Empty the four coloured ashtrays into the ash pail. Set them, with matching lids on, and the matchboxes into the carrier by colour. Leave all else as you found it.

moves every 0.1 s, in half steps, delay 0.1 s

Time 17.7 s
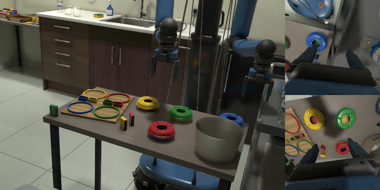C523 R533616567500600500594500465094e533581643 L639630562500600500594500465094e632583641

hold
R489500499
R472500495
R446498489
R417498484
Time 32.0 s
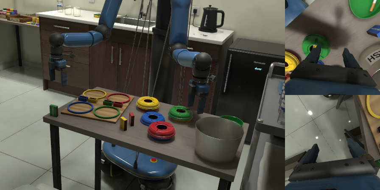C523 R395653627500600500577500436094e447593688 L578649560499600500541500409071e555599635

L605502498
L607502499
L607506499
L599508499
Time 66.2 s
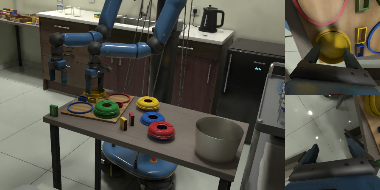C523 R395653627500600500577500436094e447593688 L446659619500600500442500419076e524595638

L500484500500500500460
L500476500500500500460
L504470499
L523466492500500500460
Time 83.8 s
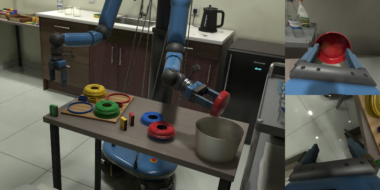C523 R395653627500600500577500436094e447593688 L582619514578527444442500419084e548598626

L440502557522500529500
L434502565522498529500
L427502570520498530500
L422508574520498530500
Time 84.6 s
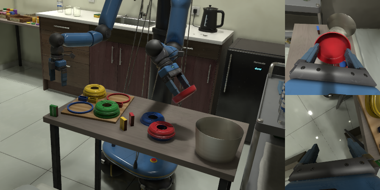C523 R395653627500600500577500436094e447593688 L549622544555573460441500419084e549599638

L422526576516498523500
L422528576516498523500
L422530574516498521500
L422534576516498521500
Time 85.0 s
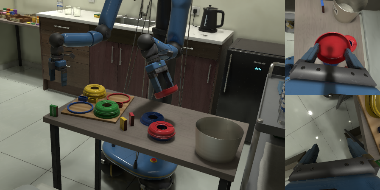C523 R395653627500600500577500436094e447593688 L531628561541586470441500419084e550600643

L424536575516498521500
L424536573515498519500
L424536573515498519500
L424536575513498519500
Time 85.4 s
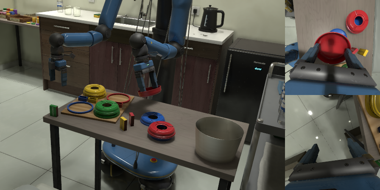C523 R395653627500600500577500436094e447593688 L514635577528594480441500419084e552600645

L424536575513498519500
L424534573513498517500
L424534573513498517500
L422534576513498517500
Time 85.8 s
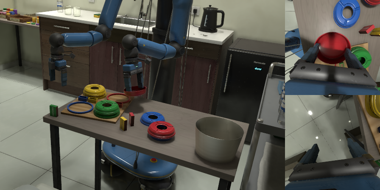C523 R395653627500600500577500436094e447593688 L497643594514598489441500419084e552600646

L426536573513498517500
L435540562512498515500
L450546548510498514500
L474542525
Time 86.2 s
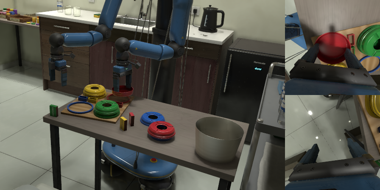C523 R395653627500600500577500436094e447593688 L482651609502600498441500419084e552600645

L493532506502498501500
L500522498
L500516498500498500492
L500510500
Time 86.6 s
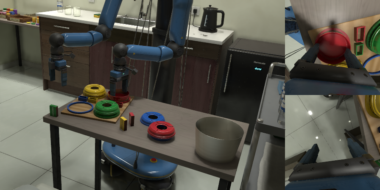C523 R395653627500600500577500436094e447593688 L480658611500600500442500419084e551600645

L500504500
hold
hold
hold
hold
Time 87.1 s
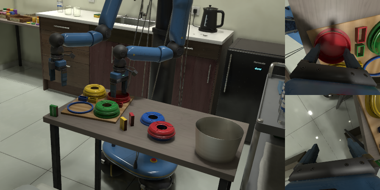C523 R395653627500600500577500436094e447593688 L480659611500600500442500419076e551600645

L502492500500500500460
L500484500500500500460
L500476500500500500460
L501470498500500500460
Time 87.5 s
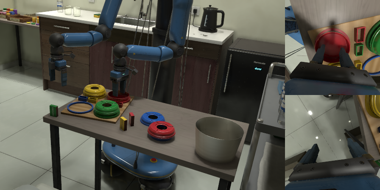C523 R395653627500600500577500436094e447593688 L480655611500600500442500419034e552600645

L513466480500496500500
L526464458500492500500
L541472436500488500500
L550482421500486500500
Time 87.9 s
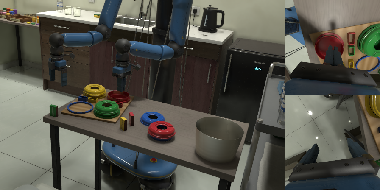C523 R395653627500600500577500436094e447593688 L485648602500600500447500415006e552600645

L553490416500484500500
L553494416500484500500
L553498416500486498500
L554498414498486499500
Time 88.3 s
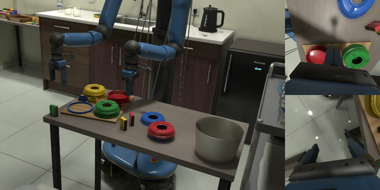C523 R395653627500600500577500436094e447593688 L497647584500600501457501410006e549600642

L554500414498486499500
L555500416500484498500
L555500416500484498500
L552500414498486500500
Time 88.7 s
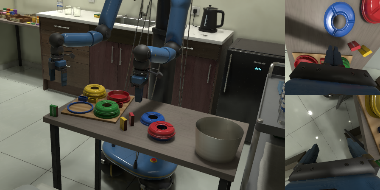C523 R395653627500600500577500436094e447593688 L509647565500600501468501405006e546599634

L552500414498486500500
L554500414498486499500
L554502414500484498500
L553502416500484498500
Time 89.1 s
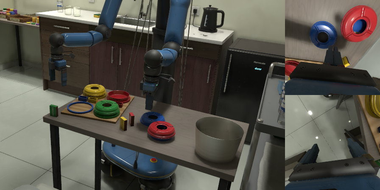C523 R395653627500600500577500436094e447593688 L521647546500600501479501402006e544596621

L551504417498486499500
L550508421498486500500
L538512441500490500500
L524514465500494500500
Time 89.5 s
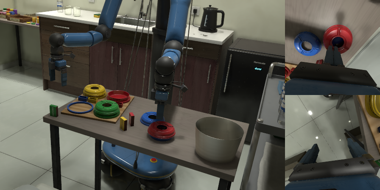C523 R395653627500600500577500436094e447593688 L532649529500600501488501401006e545591607

L511508485498496499500
hold
hold
L498500500500500500500
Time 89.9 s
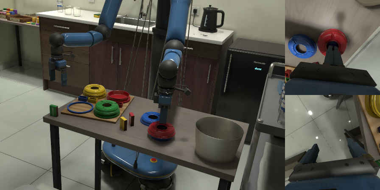C523 R395653627500600500577500436094e447593688 L533650527500600500490500400006e545591606

L500500500
L500504500
L500524500
L500544500
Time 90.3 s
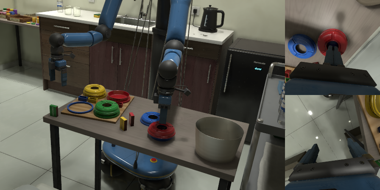C523 R395653627500600500577500436094e447593688 L533653527500600500490500400006e545590606

L500540500
L500528500500500500516
L500516500
hold
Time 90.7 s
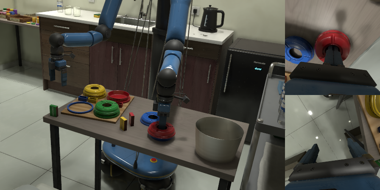C523 R395653627500600500577500436094e447593688 L533660527500600500490500400013e545590605

L500500500
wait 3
L500496500
L500490500
L500480500
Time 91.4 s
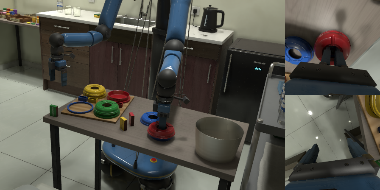C523 R395653627500600500577500436094e447593688 L533659527500600500490500400018e545590605

L499470504
L492464527
L484466552
L476474574
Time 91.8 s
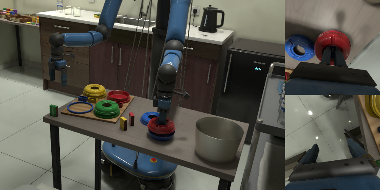C523 R395653626500600500577500436094e447593688 L531653531500600500490500400018e545593611

L469482589
L464490594
L460494593
L458498592
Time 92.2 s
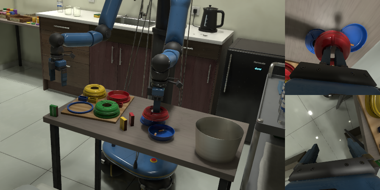C523 R395653627500600500577500436094e447593688 L524649550500600500490500400018e547598629

L456500592
L453500589
L448500586
L443500585
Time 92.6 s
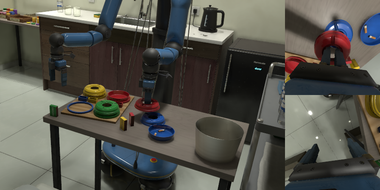C523 R395653627500600500577500436094e447593688 L514649570500600500490500400018e550600642

L443500583
L440500581
L436502581
L433502577
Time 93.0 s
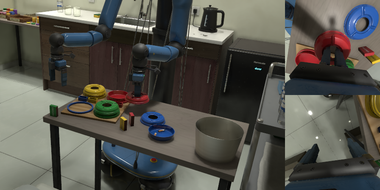C523 R395653627500600500577500436094e447593688 L501649589501600500490500400018e554600648

L430504574
L428506572
L430510566
L447512549
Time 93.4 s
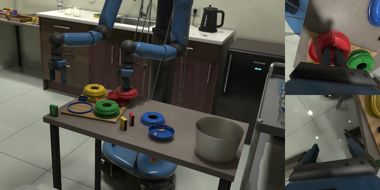C523 R395653627500600500577500436094e447593688 L486650605501600500490500400018e553600646

L465514532
L481508513
hold
L500500500
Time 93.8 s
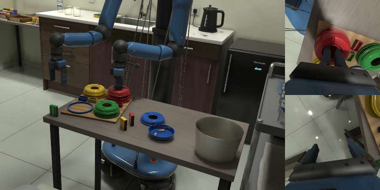C523 R395653627500600500577500436094e447593688 L479653611500600500490500400018e551600645

hold
hold
L500508500
L500516500
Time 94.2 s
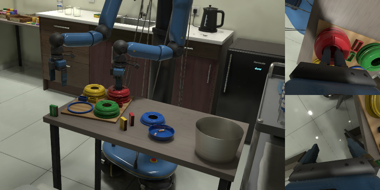C523 R395653627500600500577500436094e447593688 L479653611500600500490500400018e551600645

L502516501
L500512502500500500495
L500508500
L500504500
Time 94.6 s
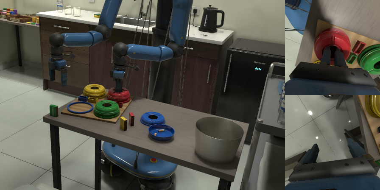C523 R395653627500600500577500436094e447593688 L479656611500600500490500400018e551600645

hold
hold
hold
hold
L500490500
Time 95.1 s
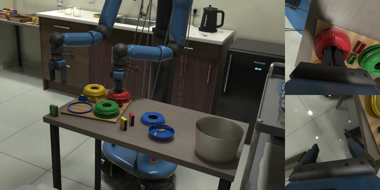C523 R395653627500600500577500436094e447593688 L479657611500600500490500400013e552600645

L500480500
L500472500
L503466495500500502540
L516468473500500500540
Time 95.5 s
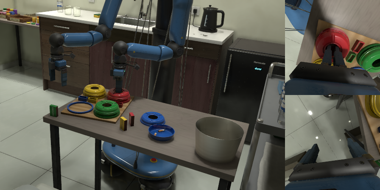C523 R395653627500600500577500436094e447593688 L480652611500600500490500400013e552600645

L533474450500500500540
L544482431500500500540
L552490421500500500537
L553494416
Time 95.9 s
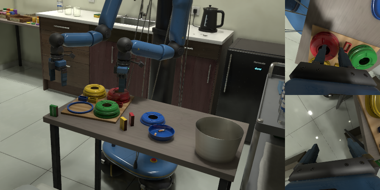C523 R395653627500600500577500436094e447593688 L487647599499600501490501400055e551600645

L553496416
L553498416
L554500414
L554500414
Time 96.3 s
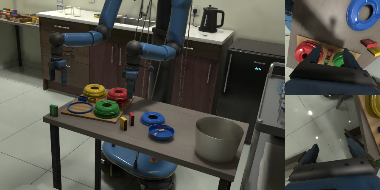C523 R395653627500600500577500436094e447593688 L499646580499600501490501400071e548599641

L552500414
L555500416
L555500416
L552500414
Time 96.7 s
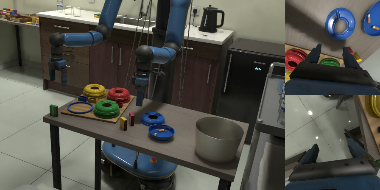C523 R395653627500600500577500436094e447593688 L511646561499600501490501400071e545598631

L552500414
L553502416
L553506416
L551510419
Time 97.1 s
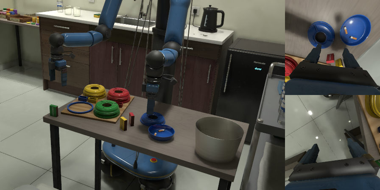C523 R395653627500600500577500436094e447593688 L523647542499600501490501400071e545595617

L548516423
L535520445
L519522468
L507514488
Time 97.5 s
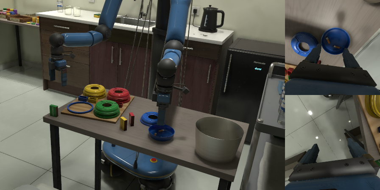C523 R396653626500600500577500436094e447593688 L532651528499600501490501400071e545590606

L501502498
hold
hold
L500526500500500498500
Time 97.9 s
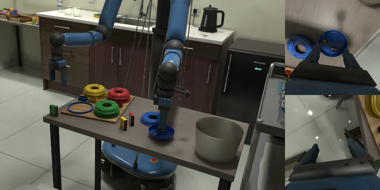C523 R395653627500600500577500436094e447593688 L533652527499600500490500400071e545590606

L500548500
L498542500
L498528500498500500520
L500514500
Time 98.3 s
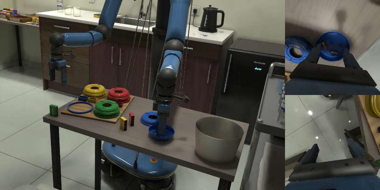C523 R395653627500600500577500436094e447593688 L533660527500600500490500400071e545590605

L500506502500500500500
hold
hold
hold
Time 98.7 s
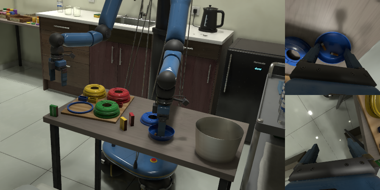C523 R395653627500600500577500436094e447593688 L533662527500600500490500400083e545590605

hold
hold
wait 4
L500486500
L500468500
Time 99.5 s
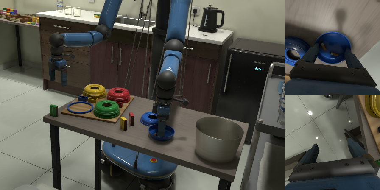C523 R395653627500600500577500436094e447593688 L533661527500600500490500400084e545590605

L501446498499502494500
L507428496498504486500
L518412489499506480500
L532406481498506478500
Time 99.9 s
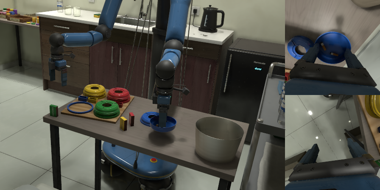C523 R395653627500600500577500436094e447593688 L535646526509600499487500401084e544590605

L548412471496508476500
L565424465495508474500
L578438457495508472500
L587452453495508472500
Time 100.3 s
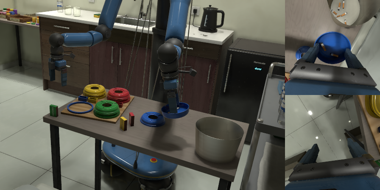C523 R395653627500600500577500436094e447593688 L548628518528596494481499402084e544587599

L592464449494508469500
L592474449493510467500
L589482452492510467500
L585486453489510466500
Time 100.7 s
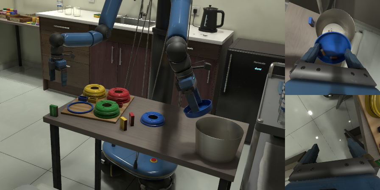C523 R395653627500600500577500436094e447593688 L568622507549586487474500403084e547583593

L578490457489512466500
L568490460489512466500
L559492464487512466500
L550494469487512466500
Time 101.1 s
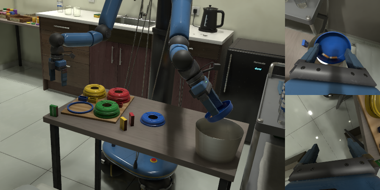C523 R395653627500600500577500436094e447593688 L584620498568569476466500406084e549582592

L539496475488510468500
L532496479486510469500
L523498484485512467500
L513498488486512469500
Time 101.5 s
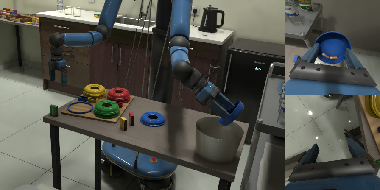C523 R395653627500600500577500436094e447593688 L592619493581547464459501409085e549584594

L503498495484510469500
L496498499482510470500
L490494502484512469500
L487490505484512469500
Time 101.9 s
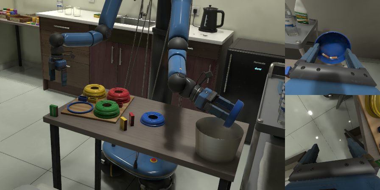C523 R395653627500600500577500436094e447593688 L592618492585522453451500413085e548586597

L486482508482510470500
L486474510482510472500
L486470508480510472500
L488468509480510470500
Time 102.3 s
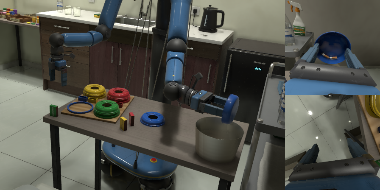C523 R395653627500600500577500436094e447593688 L588613494583495445445500417085e547588601

L488468511480510470500
L488468511480510472500
L486468510478510473500
L488470511478510473500
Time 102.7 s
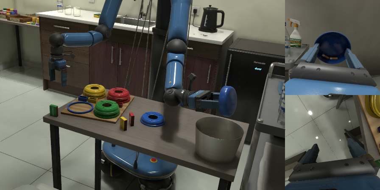C523 R395653627500600500577500436094e447593688 L585607496575469441438500421085e548589602

L490472511478510473500
L491474513477510475500
L492480510482508480500
L495486505488504487500
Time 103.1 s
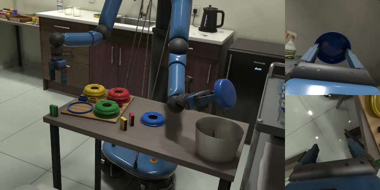C523 R395653627500600500577500436094e447593688 L583602499562447442432500426085e549586597

L497492503494502493500
hold
hold
hold
hold
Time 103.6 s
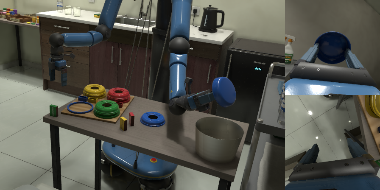C523 R395653627500600500577500436094e447593688 L583601499560444443432500427085e550585596

hold
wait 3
L504504499503500505500
L507510496509500512500
L509516494515498519500
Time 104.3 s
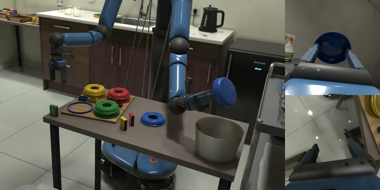C523 R395653627500600500577500436094e447593688 L583602498563449441432500427085e550587599

L510522491521498524500
L508526492522500527500
L504528493522500529500
L499530496524498529500
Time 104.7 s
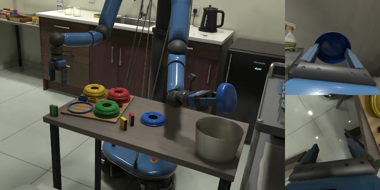C523 R395653627500600500577500436094e447593688 L585608496572473436433498426085e549591607

L492530500523498527500
L483532504523500527500
L474532511523500527500
L465528517522498529500
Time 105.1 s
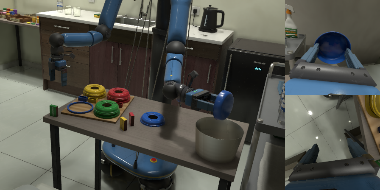C523 R395653627500600500577500436094e447593688 L582615497575501434434497425085e548594613

L456522522522498529500
L447516526523498527500
L440510532523498527500
L429506537524500529500
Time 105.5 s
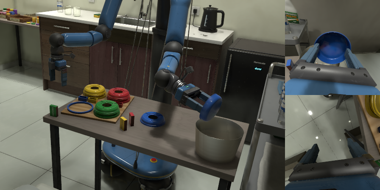C523 R395653627500600500577500436094e447593688 L570619503573528437436496424085e545595617

L420502543524500529500
L413500547522498527500
L408502551522498527500
L406504551521498526500
